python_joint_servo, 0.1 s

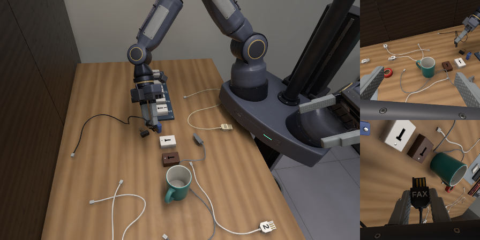R joints 24 35 6 100 32 42 -58, 508 -211 141, 25 64 -73, -30 77 57, 28. L joints 1 -29 -7 135 41 38 88, 348 179 380, 69 -55 -47, -69 -71 -18, 110. Torso joints 566. Base. Camera 795 229 709, -48 -50 -73, -77 63 8
right.servo_j([0.427, 0.611, 0.112, 1.742, 0.555, 0.740, -1.017])
right.gripper.move(0.028)
left.servo_j([0.012, -0.513, -0.127, 2.350, 0.710, 0.656, 1.533])
left.gripper.move(0.110)
torso.move(0.566)
base.move(0.000, 0.000, 0.000)

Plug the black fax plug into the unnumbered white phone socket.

right.servo_j([0.467, 0.591, 0.162, 1.796, 0.537, 0.691, -1.180])
right.gripper.move(0.000)
